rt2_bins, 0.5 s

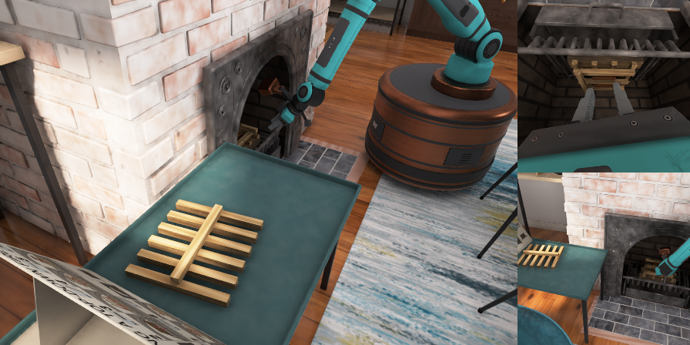R -463 -708 345, -64 -16 -75, 41 -90 -15, 34. Base. Camera 338 -1784 1100, -50 62 -60, 76 65 3

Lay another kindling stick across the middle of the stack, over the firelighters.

0 198 69 158 153 116 174 177 128 128 128
